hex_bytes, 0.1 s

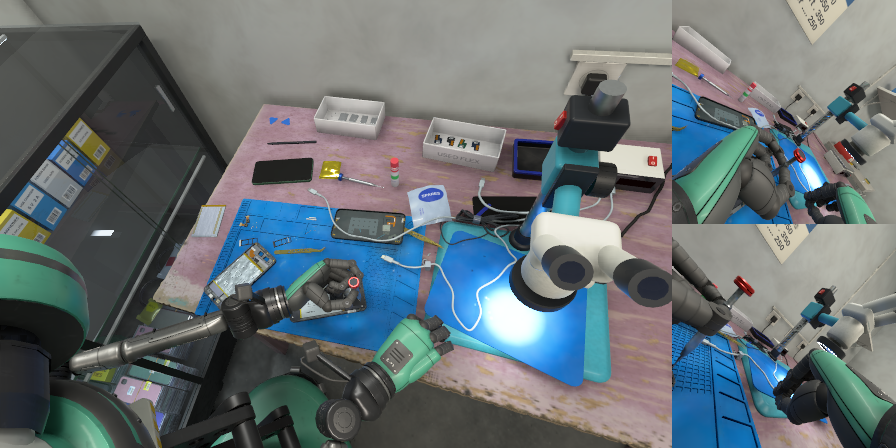R 61 644 170, 49 79 37, 56 -61 56, 0, tips 13 40 123, 21 48 125, 4 50 125, -12 51 122, -28 53 109. L -45 603 230, 94 12 -32, -32 -1 -95, 0, tips 18 -38 105, 20 -54 107, 7 -45 63, -10 -43 56, -22 -41 51. Camera 694, -13 84 52, 99 15 0

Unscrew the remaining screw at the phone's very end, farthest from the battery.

800800800800800800FF78008008008008008008008008008008008008008008008088118007227FE816FFF800800800800800800800800800800800800800800800
